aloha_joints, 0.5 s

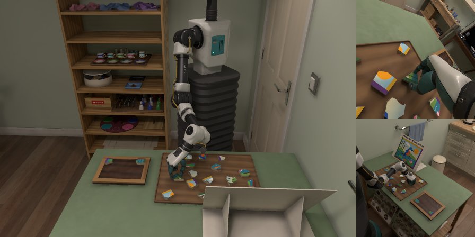R joints 16 14 66 -25 -79 88, 444 -456 32, 0 -2 -100, 5 -100 2, 17, tips 15 24 124, 15 68 126, 7 44 68, -10 40 60, -22 40 54. Torso joints 445. Base. Camera 1360 -899 898, -79 39 -48, 45 89 -1
[0.281, 0.243, 1.147, -0.437, -1.371, 1.533, 0.18, 0.015, 0.024, 0.124, 0.015, 0.068, 0.126, 0.007, 0.044, 0.068, -0.010, 0.040, 0.060, -0.022, 0.040, 0.054, 0.445, 0.000, 0.000, 0.000]

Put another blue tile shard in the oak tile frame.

[0.229, 0.320, 1.328, -0.354, -1.553, 1.558, 0.03, 0.016, 0.031, 0.123, 0.016, 0.061, 0.125, 0.007, 0.044, 0.067, -0.010, 0.041, 0.059, -0.021, 0.040, 0.054, 0.446, 0.000, 0.000, 0.000]
